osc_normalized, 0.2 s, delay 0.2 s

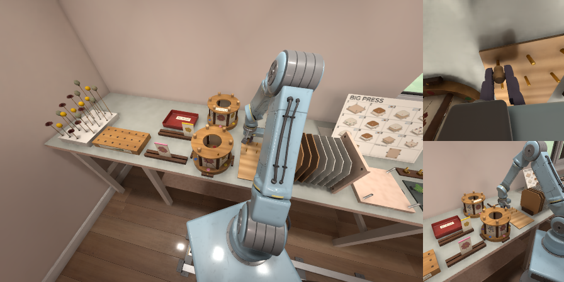R 476 -194 844, 1 0 -100, -50 -87 0, 17. Base. Head -18 49. Camera 14 161 1458, 63 -20 -75, -31 -95 0

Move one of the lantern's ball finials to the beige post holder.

[0.000, -0.001, -0.005, 0.000, 0.000, 0.000, 1.00, 0.000, 0.000, 0.000, 0.000, 0.000]
